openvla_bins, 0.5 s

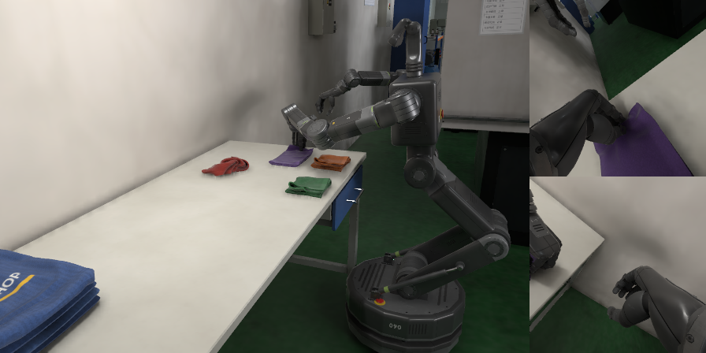R 305 -330 2258, -13 91 39, -90 -27 33, 26, tips 15 26 124, 21 67 126, 4 67 126, -13 68 121, -27 70 109. L 182 -141 2146, 3 94 34, -41 32 -85, 1, tips 15 -35 125, 22 -52 126, 1 -51 126, -13 -48 122, -28 -49 109. Base. Camera 1405, -3 -94 -33

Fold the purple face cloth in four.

128 128 128 128 128 128 69 128 128 128 128 128 128 128 128 128 128 128 128 128 128 128 121 105 106 129 127 127 0 128 128 128 128 128 128 128 129 128 128 128 128 128 128 128 128 128 128
